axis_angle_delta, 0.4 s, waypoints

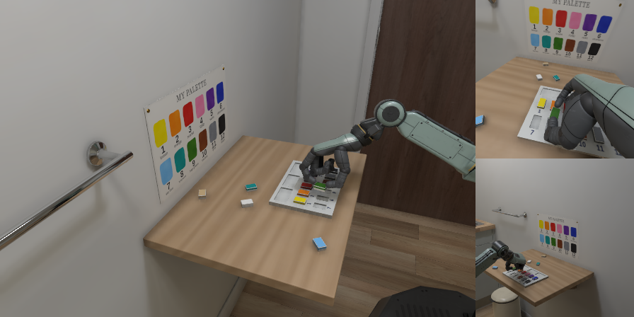R 499 12 846, 15 44 -88, 95 -32 0, 14, tips 22 32 130, 23 78 131, 8 54 76, -14 52 68. Base. Camera 531 823 1375, 21 -85 -48, -98 -22 -3

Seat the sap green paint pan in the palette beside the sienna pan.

position: -1.4 -2.9 -0.8; rotation: -0.03 0.03 1.00 5.5; gripper: 0.0; thumb: 0.0 0.5 -0.2; index: 0.1 -0.8 -0.3; middle: 0.0 -0.1 0.0; ring: 0.0 -0.1 0.1
base: 0.0 0.0 0.0
